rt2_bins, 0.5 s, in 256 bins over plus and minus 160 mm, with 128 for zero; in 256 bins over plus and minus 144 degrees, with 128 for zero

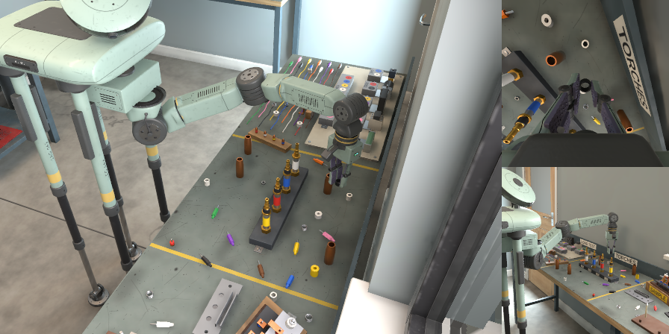R 857 33 972, 1 0 -100, 88 -47 1, 19. Base. Camera 1010 -986 1854, -30 70 -64, 92 40 0

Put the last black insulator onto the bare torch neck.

0 56 163 169 128 128 128 224 128 128 128
